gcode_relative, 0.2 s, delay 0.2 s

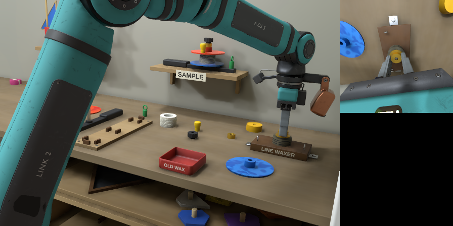R 845 -84 62, 0 0 -100, 90 44 0, 27. Camera -42 -544 370, 67 69 -28, 72 -69 4

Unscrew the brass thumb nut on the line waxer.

G91 G1 X-0.3 Y0.2 Z0.0 A0.0 B0.0 C24.1 S1.1
